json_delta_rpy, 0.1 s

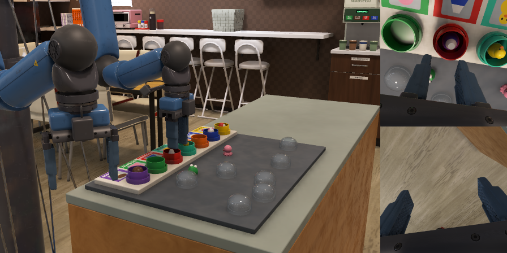R 514 -251 940, 0 0 -100, 56 83 0, 94. L 438 140 886, 0 0 -100, -6 100 0, 36. Base. Camera 1062 -728 1226, -54 80 -27, 83 56 -1

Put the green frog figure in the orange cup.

{"left": {"position": {"x": 16.2, "y": -4.5, "z": -2.5}, "rotation": {"roll": 0.0, "pitch": 0.0, "yaw": 2.0}}}
